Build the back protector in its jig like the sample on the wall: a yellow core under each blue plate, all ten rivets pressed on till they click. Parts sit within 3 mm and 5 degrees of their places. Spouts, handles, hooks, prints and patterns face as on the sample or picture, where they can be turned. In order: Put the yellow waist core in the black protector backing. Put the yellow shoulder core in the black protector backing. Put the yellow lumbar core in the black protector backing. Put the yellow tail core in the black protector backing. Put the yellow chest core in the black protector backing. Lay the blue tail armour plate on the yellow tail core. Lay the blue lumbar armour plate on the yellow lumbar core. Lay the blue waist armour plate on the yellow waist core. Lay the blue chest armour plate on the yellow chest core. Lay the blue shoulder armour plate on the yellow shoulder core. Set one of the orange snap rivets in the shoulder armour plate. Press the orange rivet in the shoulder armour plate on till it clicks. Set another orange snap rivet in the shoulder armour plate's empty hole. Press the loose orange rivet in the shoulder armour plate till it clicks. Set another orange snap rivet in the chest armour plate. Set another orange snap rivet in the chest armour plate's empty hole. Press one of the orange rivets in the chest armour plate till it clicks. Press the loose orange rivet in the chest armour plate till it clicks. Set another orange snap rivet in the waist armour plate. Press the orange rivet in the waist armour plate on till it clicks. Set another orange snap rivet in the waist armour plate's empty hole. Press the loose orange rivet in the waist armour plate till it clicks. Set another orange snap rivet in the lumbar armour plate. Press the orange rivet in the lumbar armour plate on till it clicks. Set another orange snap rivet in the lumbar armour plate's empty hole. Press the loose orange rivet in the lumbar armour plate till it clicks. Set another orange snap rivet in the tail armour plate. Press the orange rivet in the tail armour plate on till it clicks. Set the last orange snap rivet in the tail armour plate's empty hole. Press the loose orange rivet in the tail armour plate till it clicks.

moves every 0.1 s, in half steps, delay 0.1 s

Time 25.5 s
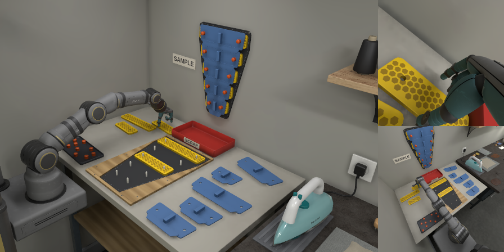C526 R480694651492599511576499566046t513499604i513580606m505536562e411646570

R498514496502504501500t500503500i500499500
R495530492502506501500t500505500i500496500
R495532492t500505500
R499524495t500504500i500497500
Rt500504500i500497500
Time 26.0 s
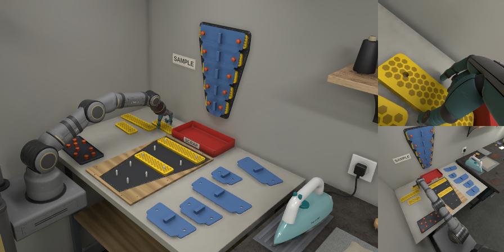C526 R480698650492599512577499564041t513503604i513577606m505536562e410645570

Rt500504500i500497500
Ri500497500
Rt500504500i500497500
R500500500t500505500i500497500
